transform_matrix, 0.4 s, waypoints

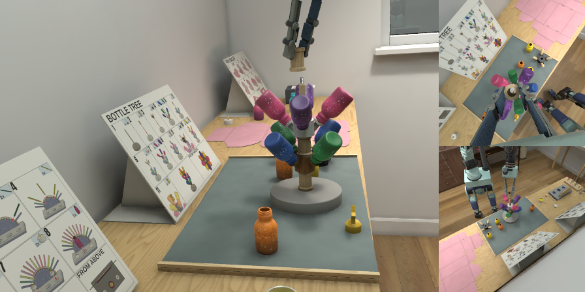R 480 273 373, 31 -12 -94, -36 -93 0, 32. Base. Camera 59 1218 458, 55 -79 -28, -83 -55 -8
matrix: 0.880 -0.355 0.314 0.480 -0.333 -0.935 -0.123 0.273 0.337 0.004 -0.941 0.373; gripper: 0.032
base: 0.000 0.000 0.000

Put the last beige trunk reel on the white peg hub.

matrix: 0.856 -0.413 0.312 0.465 -0.387 -0.911 -0.144 0.280 0.343 0.003 -0.939 0.367; gripper: 0.026
